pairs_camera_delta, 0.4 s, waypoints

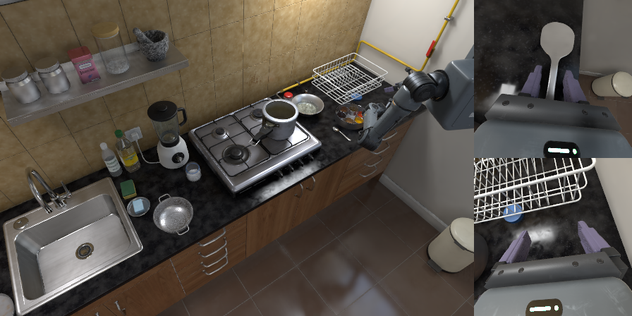R 1019 -463 2005, -37 -2 93, 85 -40 34, 94. L 961 -246 1943, 61 16 78, 54 63 -55, 44. Base. Camera 2197, -1 -65 -76

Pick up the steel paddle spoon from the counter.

R: position x=+0 y=+0 z=+0 | L: position x=+0 y=+0 z=+0 grip=-44 | base forward=+0 left=+0 turn_left=+0.0
